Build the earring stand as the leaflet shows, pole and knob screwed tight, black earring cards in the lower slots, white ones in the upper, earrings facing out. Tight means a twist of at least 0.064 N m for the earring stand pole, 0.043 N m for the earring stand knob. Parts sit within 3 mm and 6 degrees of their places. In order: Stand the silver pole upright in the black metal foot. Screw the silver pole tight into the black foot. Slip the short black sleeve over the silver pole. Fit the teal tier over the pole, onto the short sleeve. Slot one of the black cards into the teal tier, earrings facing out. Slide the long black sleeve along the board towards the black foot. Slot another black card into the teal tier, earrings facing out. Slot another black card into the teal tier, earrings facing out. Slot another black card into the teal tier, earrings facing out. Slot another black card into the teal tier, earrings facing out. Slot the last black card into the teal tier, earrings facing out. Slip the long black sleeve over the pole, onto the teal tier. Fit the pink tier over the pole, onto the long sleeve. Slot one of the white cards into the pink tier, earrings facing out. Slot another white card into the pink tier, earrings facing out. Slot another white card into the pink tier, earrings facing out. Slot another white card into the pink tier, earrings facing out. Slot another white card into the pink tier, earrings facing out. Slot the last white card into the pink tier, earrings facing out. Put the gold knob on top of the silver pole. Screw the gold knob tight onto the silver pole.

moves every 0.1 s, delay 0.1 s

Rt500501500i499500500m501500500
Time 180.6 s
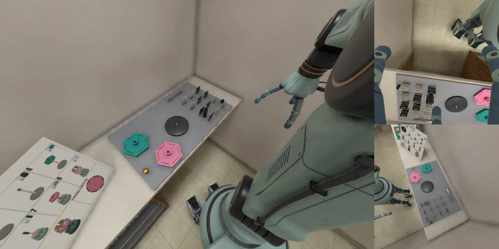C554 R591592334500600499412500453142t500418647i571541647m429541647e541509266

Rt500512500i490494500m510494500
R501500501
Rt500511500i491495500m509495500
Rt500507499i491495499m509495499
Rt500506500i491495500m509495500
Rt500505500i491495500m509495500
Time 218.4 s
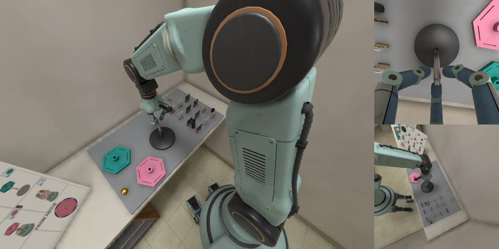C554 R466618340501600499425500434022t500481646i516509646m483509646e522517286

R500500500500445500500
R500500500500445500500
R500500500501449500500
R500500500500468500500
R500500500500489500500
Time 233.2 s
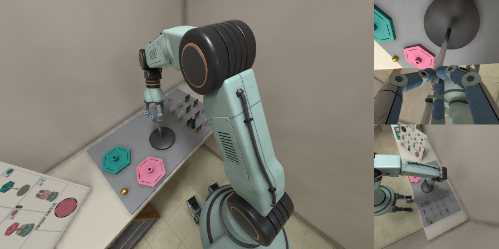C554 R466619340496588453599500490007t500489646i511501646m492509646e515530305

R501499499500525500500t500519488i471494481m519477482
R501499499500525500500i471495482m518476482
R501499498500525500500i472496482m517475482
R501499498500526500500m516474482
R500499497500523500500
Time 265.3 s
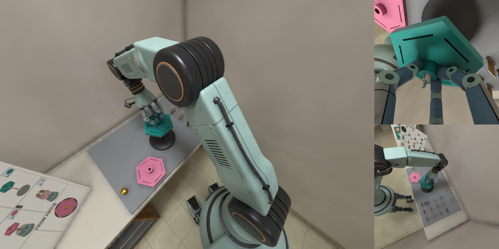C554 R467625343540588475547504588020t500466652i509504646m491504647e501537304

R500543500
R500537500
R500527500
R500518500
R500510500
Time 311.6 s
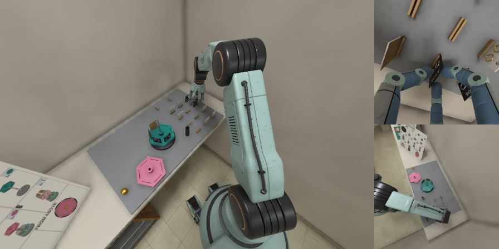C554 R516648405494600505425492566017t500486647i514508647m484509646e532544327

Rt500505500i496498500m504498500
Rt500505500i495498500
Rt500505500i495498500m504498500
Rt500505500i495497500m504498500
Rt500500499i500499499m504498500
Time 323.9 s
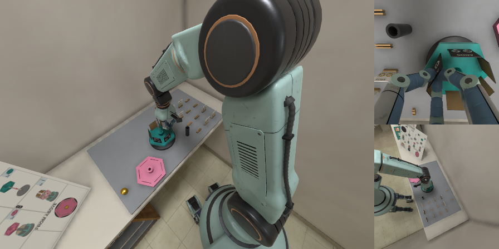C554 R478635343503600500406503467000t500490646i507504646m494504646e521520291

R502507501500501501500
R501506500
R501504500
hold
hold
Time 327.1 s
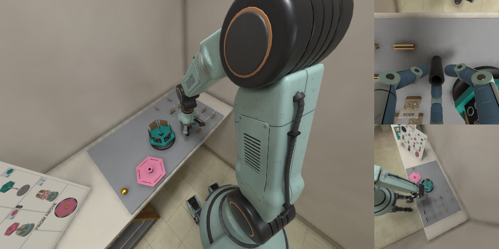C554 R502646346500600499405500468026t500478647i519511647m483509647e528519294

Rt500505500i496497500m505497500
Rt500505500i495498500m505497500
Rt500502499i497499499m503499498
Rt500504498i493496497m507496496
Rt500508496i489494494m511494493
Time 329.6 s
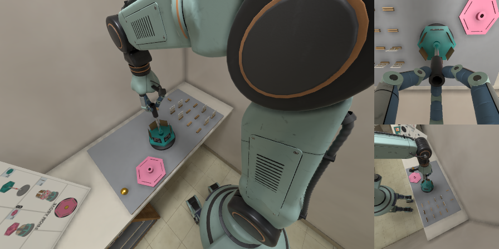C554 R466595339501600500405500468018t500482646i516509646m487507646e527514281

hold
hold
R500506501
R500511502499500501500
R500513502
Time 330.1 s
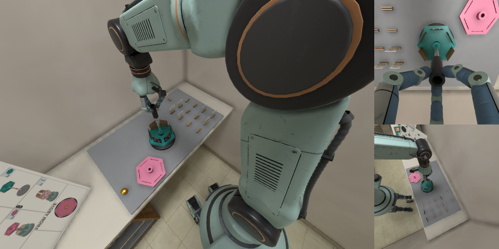C554 R466597340500600499405500468018t500482646i516508646m487508646e527514282

R500514501
R500515500
R500517500
R500526500
R500535500
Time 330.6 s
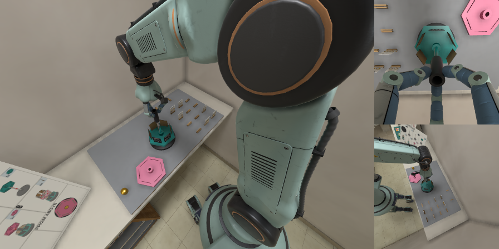C554 R466608340500600499405499468018t500482646i516508646m487508646e525516284

R500539500t500506498i490495496m509496496
R500539500t500507497i489494495m510496495
R500531501i488494494m510495495
R500522501
R500515500t500506498i490495495m508496496
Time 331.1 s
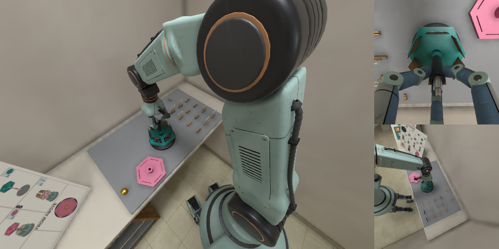C554 R466626340500600499405499468018t500483646i516509646m487508646e520519289

R500509500t500505498i491495496m507497496
R500504500t500504498i492495496m507497497
hold
Rt500505498i491495496
hold
Rt500504498i494497497m506498497
Rt500501499i498499499m502499499
R500500501t500499500i501500500m499501500
Rt500497500i503501500m497502500
R500498500t500495500i504502500m496502500
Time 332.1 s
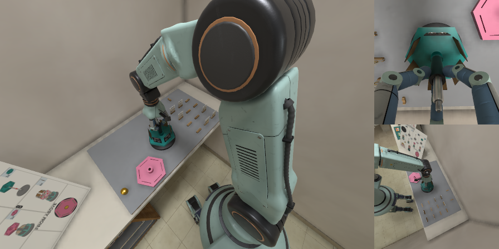C554 R466628340500600499405499468021t500481646i518510647m486508646e520519289

R500490500
R500481500t500498500i502501500m495502500
R500472500t500499500m496502500
R500467500i500501500
R500472500t500499501
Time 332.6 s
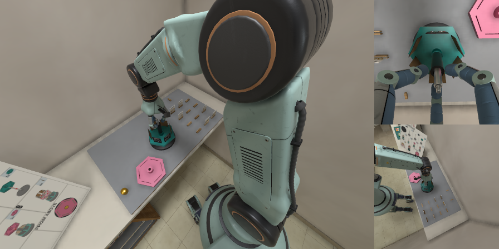C554 R466618340499600499405499468030t500477646i521511647m480511646e523517286

R500483500
R499492500
hold
R500500500
hold
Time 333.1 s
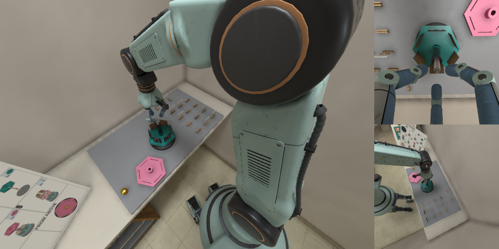C554 R466612340500600499405499468032t500476647i521512647m479512646e524516285

R501500501500499500500t500506500i496498500m504498500
R505499503499492500500
R510498506498484500500t500506500i496497500m504498500
R514503511497473501500t500504500i496497500m504498500
R513512515496465502500t500503499i497498499m503498499
R506525519496460504500t500506498i493496497m507496497
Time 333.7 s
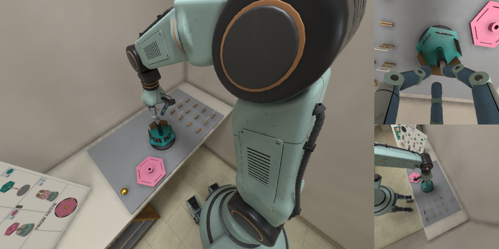C554 R470612343499600495420496440020t500483647i516509647m484509647e524517288

R497534520496458504500t500502499i498499499m502499499
R494535517497461504500t500504498i495497498m504497498
R494530514498467505500t500497501i502501502m498501502
R497523509499479504500
R499517504499491502500
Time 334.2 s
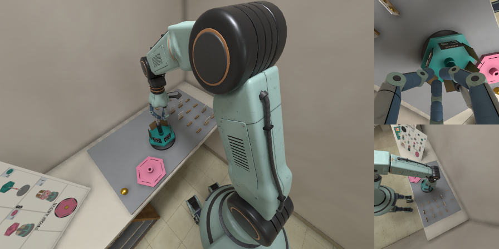C554 R469629352498599486476486404012t500486645i512507645m488507645e517526300

R499509500500497500500
hold
hold
hold
R500504500
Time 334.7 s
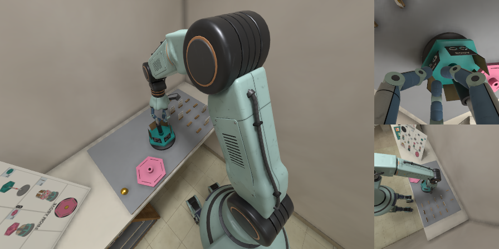C554 R469632352498599486481486403016t500484646i514508647m486508647e516527301

R500509500
R500511500
R500510500
R499507498
R499503496
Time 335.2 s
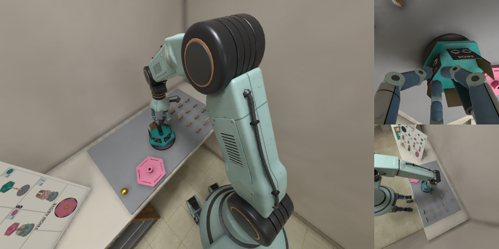C554 R469637352498599486481486403016t500484646i514508647m486508647e515528303

R499501494
R499501494
R499500496
R499499497
hold
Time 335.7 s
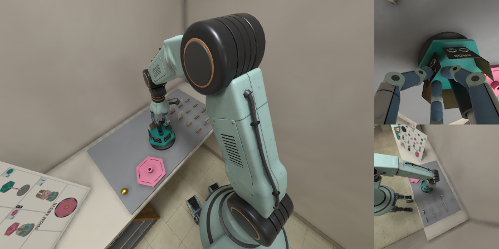C554 R468637350498599486481486403016t500484646i514508647m486508647e515528301

R500500500
R502500503
R503500506
R502500506
R500500504
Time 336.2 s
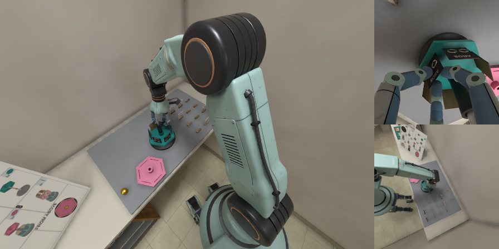C554 R469637351498599486481486403016t500484646i514508647m486508647e515528302

R500500503
R501501503
hold
R500500500
R499497499
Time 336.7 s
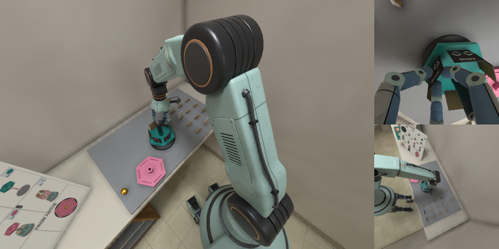C554 R469637352498599486481486403016t500484646i514508647m486508647e515529303

R498494498
R499489498
R500486498
R500491499
R500497500
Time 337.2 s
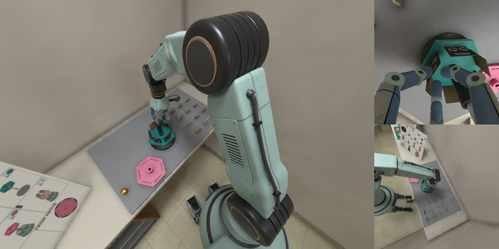C554 R469632352498599486481486403016t500484646i514508647m486508647e516527301

hold
hold
R502498498500507500500
R505496495501516500500
R510495492501527499500
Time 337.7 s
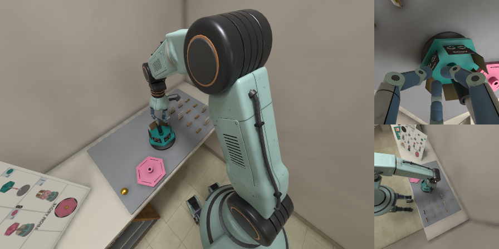C554 R469632351497599487473486405016t500484646i514508647m486508647e518525299

R513495490501536499500
R514497489501540500500
R514499489500541501500
R513500490499537501500
R511501491499531501500
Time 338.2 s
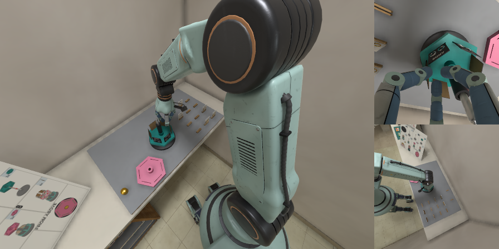C554 R476630346490599493419487443016t500484646i514508647m486508647e525519291

R507504494499521501500
R503506497499512500500
R501505499
R501502500500501500500
hold
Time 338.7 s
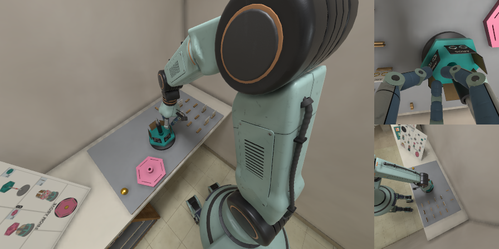C554 R479632343487599495406486468016t500484646i514508647m486508647e527517290

R500500500
R499501500
R500504499
R500508498
R500510499
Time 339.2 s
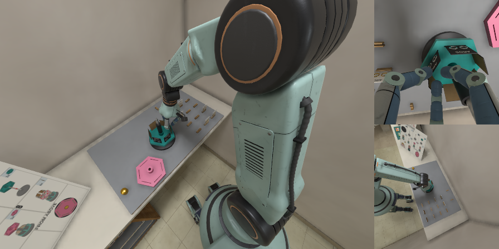C554 R479633343487599495406486468016t500484646i514508647m486508647e526518291

R500510500
R499507500
R497504499
R495501498
R495500498
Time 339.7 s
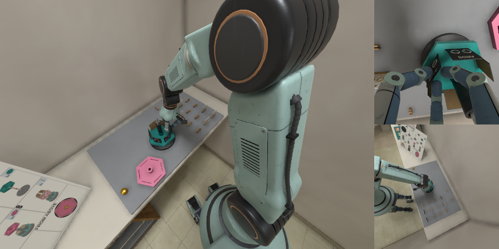C554 R478637343487599495406486468016t500484646i514508647m486508647e524519292

R496500498
R497500498
hold
hold
R503500501
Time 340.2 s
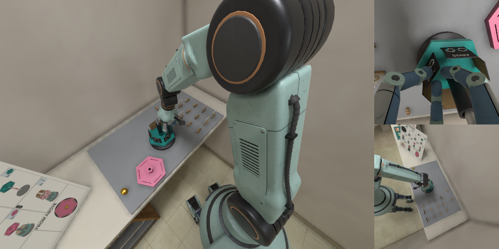C554 R476637342487599495406486468016t500484646i514508647m486508647e524519292

R505500502
R505500503
R504500503
R504500502
R503500501
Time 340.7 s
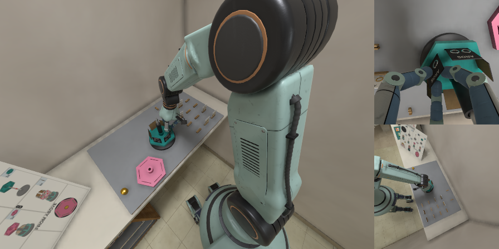C554 R478637343487599495406486468016t500484646i514508647m486508647e525519292

R502500501
hold
R499498499
R498494498
R498489498
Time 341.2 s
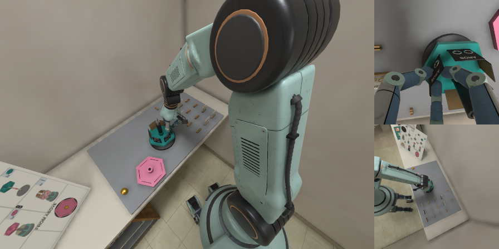C554 R479636343487599495406486468016t500484646i514508647m486508647e525518291

R498486499
R499490500
hold
hold
hold
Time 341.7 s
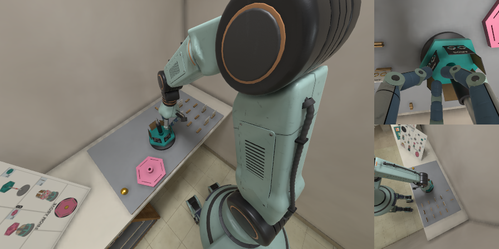C554 R478632343487599495406486468016t500484646i514508647m486508647e527517289

R499498497500508500500
R499496493500516499500
R498496487500526499500
R497496484500536499500
R497498482500541499500
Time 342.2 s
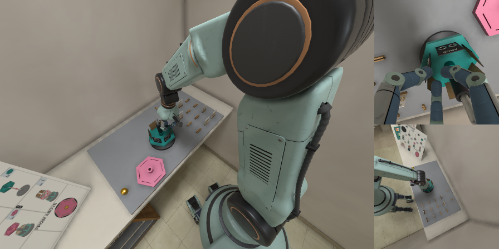C554 R477630338488599500401488506016t500484646i514508647m486508647e528515285

R497499482500541500500
R497500485500537501500
R498501487500531501500
R499504491500521501500
R499506496500511501500
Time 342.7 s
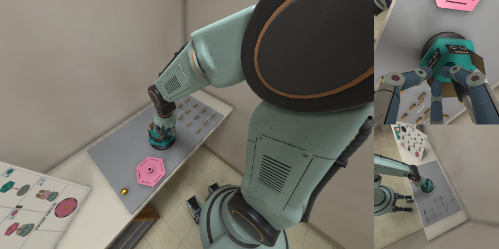C554 R476631331490599508423487562016t500484646i514508647m486508647e530513279

R499505498500505500500
hold
R500500500
hold
R500501500
R500505500
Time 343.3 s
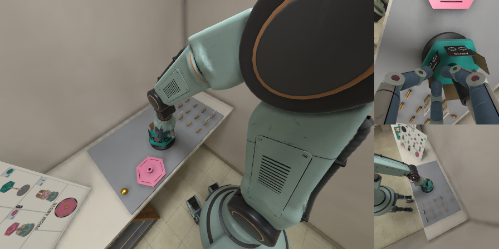C554 R476632330490599509425487565016t500484646i514508647m486508647e530513279

R500508501
R500510501
R500510500
R498507500
R497503501
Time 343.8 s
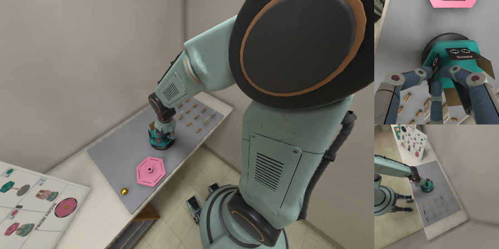C554 R476637330490599509425487565016t500484646i514508647m486508647e527514282

R496501503
R496500504
R497500504
R498500503
hold
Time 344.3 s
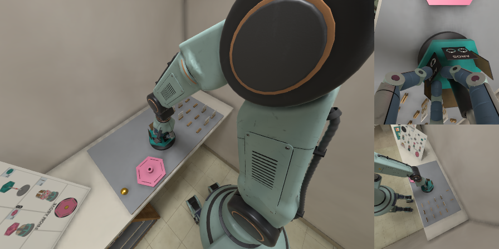C554 R474637332490599509425487565016t500484646i514508647m486508647e526515283

R500500500
R502500498
R504500496
R505500496
R504500497
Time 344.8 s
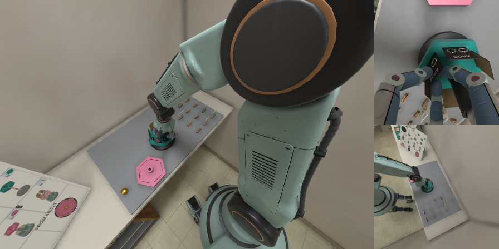C554 R475637331490599509425487565016t500484646i514508647m486508647e527515282

R503500498
R502500498
R501500498
hold
R499497501
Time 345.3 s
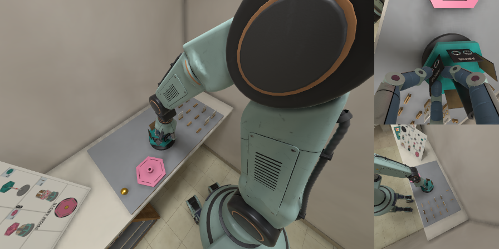C554 R476637330490599509425487565016t500484646i514508647m486508647e528514282

R498494502
R499490501
R499487500
R500490500
hold
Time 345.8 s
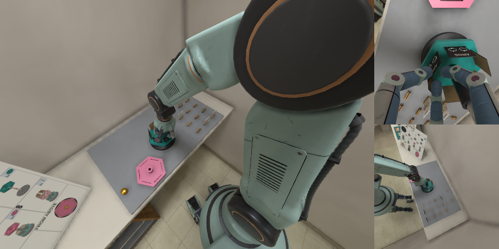C554 R476633330490599509425487565016t500484646i514508647m486508647e530513280

hold
hold
R496496500499507500500
R492493499498516500500
R488494498497528499500
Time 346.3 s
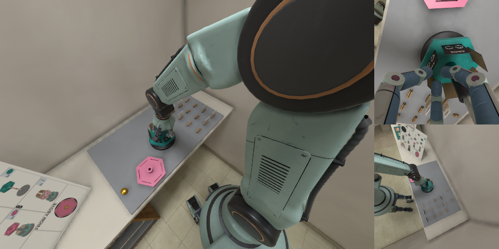C554 R474631330491599509433488573016t500484646i514508647m486508647e529513280

R484496497497538499500
R483498497497542499500
R483499498497543499500
R484499500498543499500
R484499502499545498500
